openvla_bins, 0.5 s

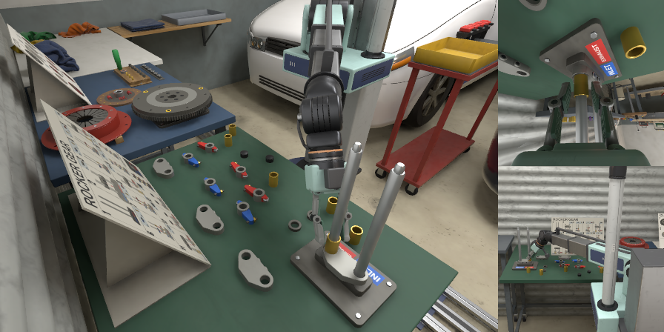R 158 129 531, 8 100 2, 99 -9 8, 34. Camera 1264, -2 -80 -60

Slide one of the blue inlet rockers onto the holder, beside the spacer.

100 89 153 128 149 144 90
